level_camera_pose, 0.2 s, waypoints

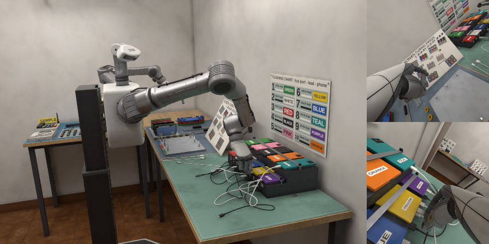R 254 565 1271, 5 100 7, 20 6 -98, 0, tips 19 45 123, 19 59 124, 7 48 68, -11 47 60. L -87 351 1952, 0 100 0, -100 0 -1, 0, tips 27 -86 102, 31 -119 131, 6 -43 70, -10 -41 63. Base. Camera 633, -1 24 97, 100 5 0
R563641568505600507520506402000t500500500i500500500m500500500r500500500 L478588738500600500400500499000t500500500i500500500m500500500r500500500 B500500500

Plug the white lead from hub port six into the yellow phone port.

Rt501509496i502492496m500500499 Lt500501501m501500499
